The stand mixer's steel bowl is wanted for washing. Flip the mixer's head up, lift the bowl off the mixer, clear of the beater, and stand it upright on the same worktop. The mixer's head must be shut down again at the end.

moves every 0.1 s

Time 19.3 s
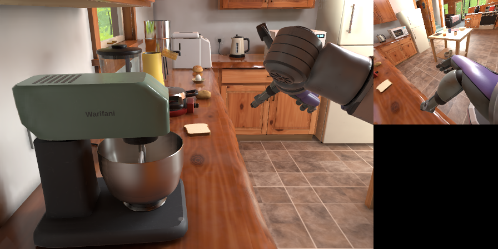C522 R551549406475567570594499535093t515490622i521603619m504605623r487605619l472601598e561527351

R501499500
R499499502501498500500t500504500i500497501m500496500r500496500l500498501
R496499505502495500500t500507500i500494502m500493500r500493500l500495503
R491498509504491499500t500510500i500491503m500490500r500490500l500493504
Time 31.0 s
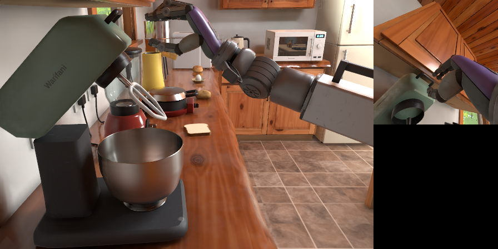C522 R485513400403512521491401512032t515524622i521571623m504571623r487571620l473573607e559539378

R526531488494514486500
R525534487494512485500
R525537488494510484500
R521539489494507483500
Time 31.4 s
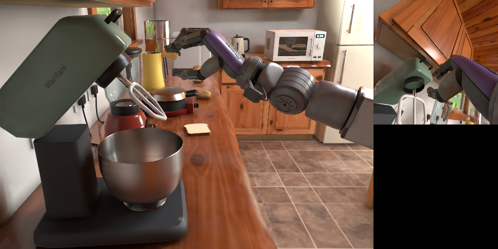C522 R496527396412533535474406524032t515524622i521571623m504571623r487571620l473573607e570543364

R517540489494505481500
R512542489494504480500
R508542490495502480500
R503542493495500481500
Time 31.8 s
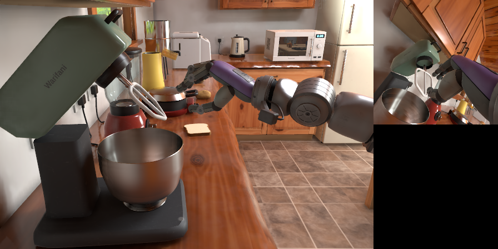C522 R501546392426557536453418533032t515524622i521571623m504571623r487571620l473573607e576545357

R498540495494499481500
R493538496495498482500
R490534497495497484500
R490528497496496487500
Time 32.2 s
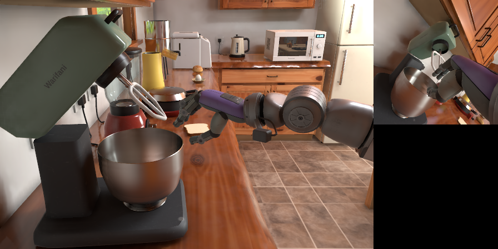C522 R499562390442575530434434537032t515524622i521571623m504571623r487571620l473573607e571547358

R492521498497497489500
R495514498498498493500
R497508499498499496500
R499503500499499498500
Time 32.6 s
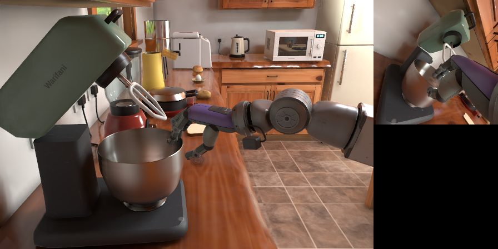C522 R497569389449582525426443537032t515524622i521571623m504571623r487571620l473573607e567548359

R500500500
hold
R501499500
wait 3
R499503501499500498500t500502500i500494500m500498500r500498500l500496500
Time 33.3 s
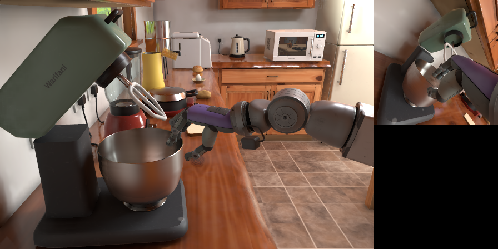C522 R497570389450583525426444537032t515524622i521570623m504571623r487571620l473573607e567548360

R497508502498500496500t500506500i500491499m500495500r500494500l500493500
R494514504497500495500i500491499m500495500l500493500
R493518504497500493500t500505500i500494499m500495500r500494500l500494500
R494520504496500491500t500505500i500496499m500495500r500494500l500495500
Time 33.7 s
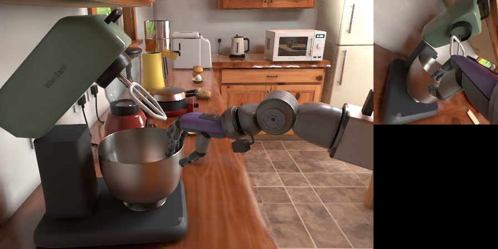C522 R494576391457588521421452539018t515530622i521562623m504565623r487564620l472565608e563549362

R495521503496500490500t500505500i500501500m500495500r500494500
R497519502496500491500t500505500m500495500r500494500l500496500
R499517501496500492500t500505500i500503501m500495500r500494500l500502500
R500513500497500494500t500505500m500495500r500494500l500502500
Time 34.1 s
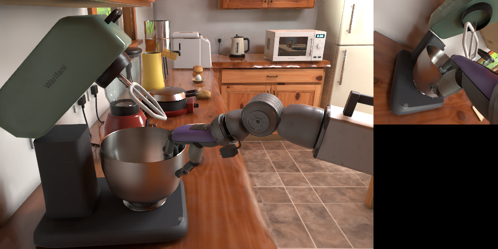C522 R493584391468594516416465542010t516536622i521564623m504559623r487556620l472564608e557550364

R500510501497500495500t500505500i500501500m500495500r500494500
R501507500t499505500m500495500
R501504501499500498500t499501500i500499500r500500499
R501502500t501510496i500492499m500498499r500501499
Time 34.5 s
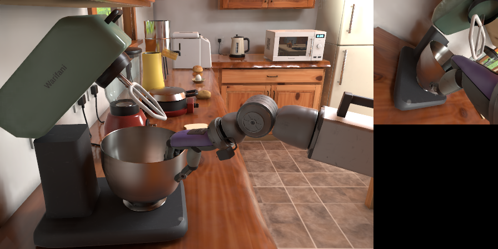C522 R493587391473595514415469542005t515539623i521564623m504554623r487553620l472565608e555551365

Rt502519490i500487497m501496497
Rr501498499l500499500
Rt502518491i500493498m501494497
Rt502518492i500496499
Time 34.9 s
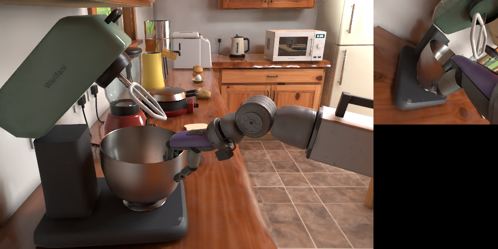C522 R493588391473595513415470543000t516541621i521557622m505554622r488553619l472565608e555551366

Rr500499500l500499500
hold
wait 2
R501497500
hold
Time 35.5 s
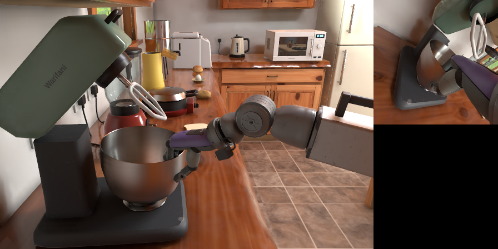C522 R493588391473595513415470543000t516541622i521558622m505553622r488553619l473564608e555551366

Rr500498499
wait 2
R502494500
R503489502
R508485507500501500500
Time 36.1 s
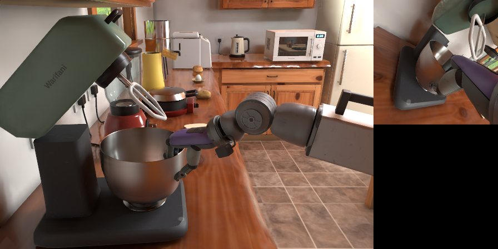C522 R493586392474596513415471543001t517540622i521558622m505552622r488552619l473564608e555549366

R514484513t501523489i499494498l501499500
R522487521501501500500t501525488i499493498
R527489529501501500500t501527486i500492498m500494498
R529492536501502500500l500498500
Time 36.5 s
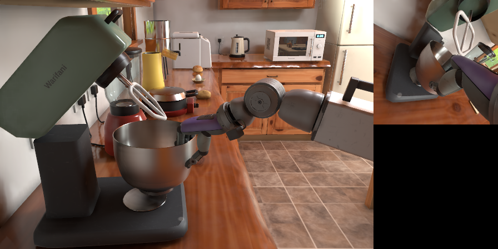C522 R501582399476596512414473544000t517540622i521557621m505553622r488552619l473564608e560545372

R530495540501502500500i500493498m500494497
R529498542501502500500i499494498r500498499l500498500
R529499544
R527499544502502501500
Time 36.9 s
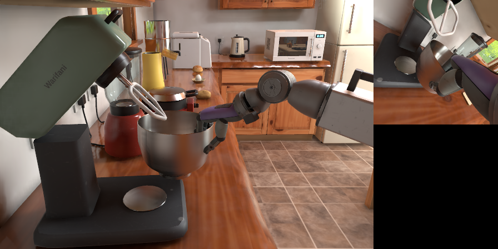C522 R512582416478597512415475546000t517540622i520557621m505552622r487552618l473563608e569544386

R526500545502502501500l500498500
R524502545501502500500
R522504546
R520506545502501501500l501497500
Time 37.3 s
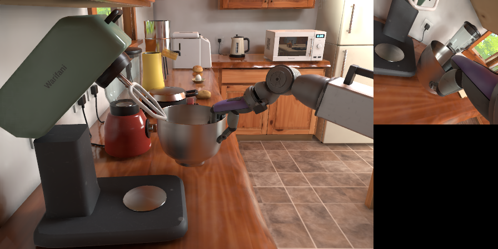C522 R522584435480597512416476548000t517540622i520557621m505552622r487551618l473561608e576545401

R517509543
R513511538502501501500
R509513533t500526486l500497500
R506515526
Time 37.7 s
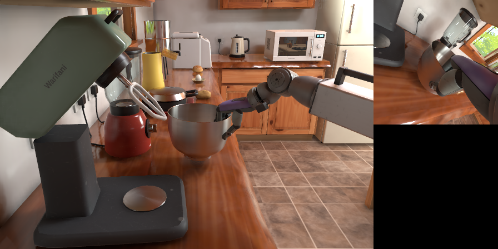C522 R527589451480597512416477549000t517541622i520557621m505552622r488551618l473559608e579549415

R503516519
R501514511
R500511505
R501506501
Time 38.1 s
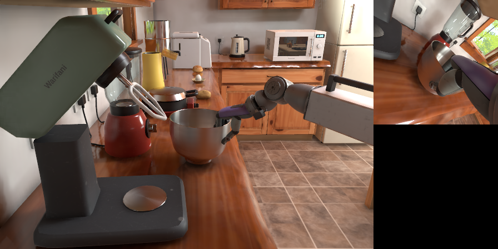C522 R528596457480597512416477549000t517541622i520557621m505552622r488551618l473558608e579555420

R501502499
R501499499502500502500t499526486
hold
hold
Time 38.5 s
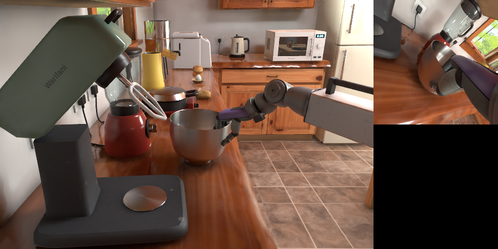C522 R528597457479597513416476549000t517541622i520557621m505552622r488551618l473558608e579557420

hold
R501499499t499513494i500497499m500497499
R500498499t501500500i500499500m500499500
R500497500t500499500i500501500m500501500r500501500l500501500
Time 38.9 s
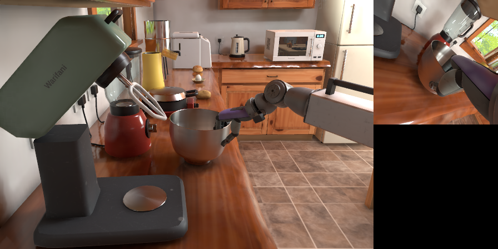C522 R527597457479597513416475549000t517539622i520557622m504553623r488551618l473558608e579557420

R500495500
R501490499t499500499i500501500m500502499r500502500l500502500
R501481499i500501500m500502500r500502500l500502500
R502465499t500498499i500505501m500505500r500506500l500505500
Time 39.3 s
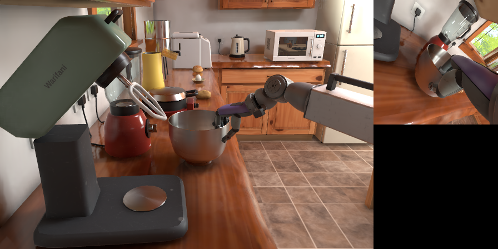C522 R527592457479597514416475549005t517537622i520559622m504555622r488553618l473561608e579554420

R500452498500500501500t499493499i500510501m500510501r500508501l500507500
R493452493500497505500t498489499i501510501m500511501r500509501
R485459487501493509500t499493500i501505500r500510501l500504500
R479466481502491513500i501500500l499503500
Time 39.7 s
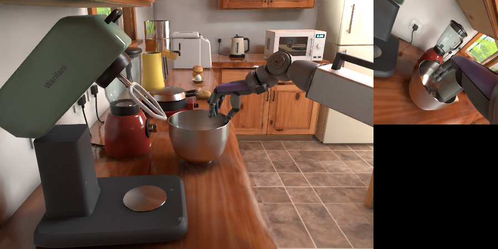C522 R523575454470595513416468543024t515527621i521568623m504566623r488565619l473568608e579541420

R477469478502490515500
R476469477502489516500
R476469478502489517500
R477468477502490517500
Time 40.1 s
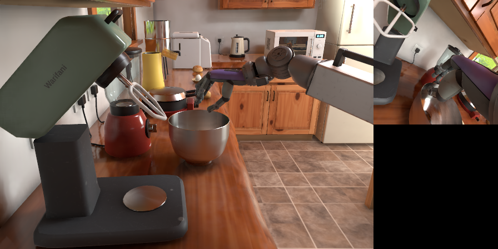C522 R512562445449585510420449530024t515527622i521567623m504567623r488567619l472569608e577538417

R477467477502491518500
R478466476503491518500
R479466477503491518500
R479465476503492518500
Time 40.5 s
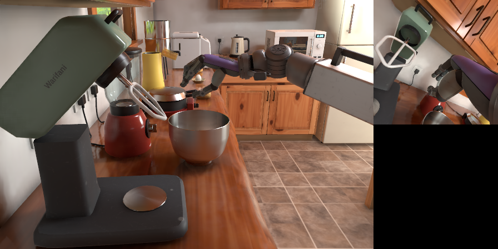C522 R502548436430571506431430518024t515527622i521567623m504567623r488567619l472569608e574537413

R480464476503493519500
R481463476503493519500
R481463476503493519500
R481463475502494519500
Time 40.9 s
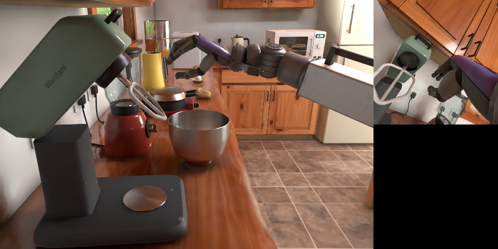C522 R493533426414551502449414509024t515527622i521567623m504567623r488567619l472569608e569536410

R482463476502495519500
R483463475502495519500
R483463474502495520500
R483463473502496520500
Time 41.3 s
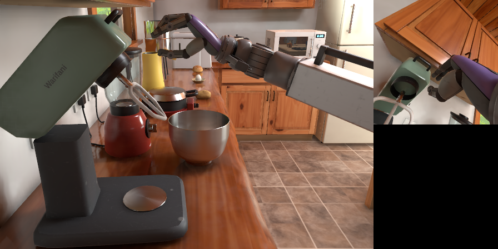C522 R485517416404527497473404503024t515527622i521567623m504567623r488567619l472569608e561535405

R483464473502497520500
R484468475501497518500
R483473477501498516500
R480481483501499512500
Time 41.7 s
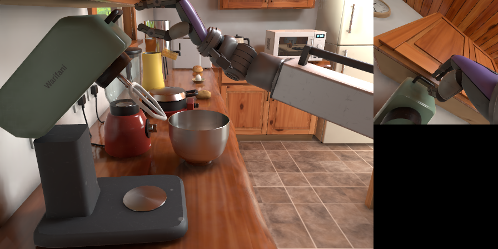C522 R477505406400505495495400500024t515527622i521567623m504567623r488567619l472569608e550535399

R477488489500499508500
R478494494
R482498497
R488499498
